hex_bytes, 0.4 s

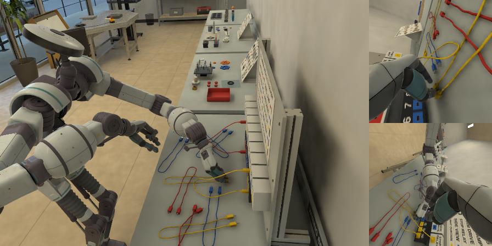R -166 688 1010, 65 76 -5, 14 -6 99, 9, tips 21 37 154, 23 79 155, 9 54 92. L 125 947 1089, 64 77 -8, 5 6 100, 7, tips 22 -39 153, 24 -79 155, 9 -54 93. Base. Camera 1830, -3 50 86, 100 6 0

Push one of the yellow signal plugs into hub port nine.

800800800800800800EDC8008008008008008008008008007D48027D680881E7F9E8C802825809800800800800800800800800800
